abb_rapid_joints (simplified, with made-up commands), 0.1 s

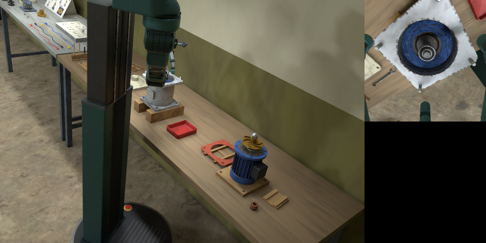R joints -111 36 108 -18 -106 -163, -60 458 281, 0 1 -100, -11 -99 -1, 148, tips 0 -85 152, 73 42 153, -73 42 153. Torso joints 700. Base. Camera 548 -1179 986, -24 83 -51, 93 35 13
MoveAbsJ [-111.0,36.2,108.0,-18.2,-105.9,-163.4], v10, fine, tool0;
g_MoveTo 147.8;
Set_thumb [0.0,-84.6,152.1];
Set_index [72.8,42.0,152.7];
Set_middle [-72.7,42.0,153.0];
Set_torso [700.0];
Set_base [0.0,0.0,0.0];

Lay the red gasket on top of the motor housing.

MoveAbsJ [-111.1,35.8,107.8,-18.1,-105.4,-163.2], v80, fine, tool0;
Set_thumb [0.0,-84.5,152.2];
Set_index [72.4,41.4,152.4];
Set_middle [-72.5,41.5,152.7];
Set_torso [715.2];
Set_base [0.1,0.0,0.0];
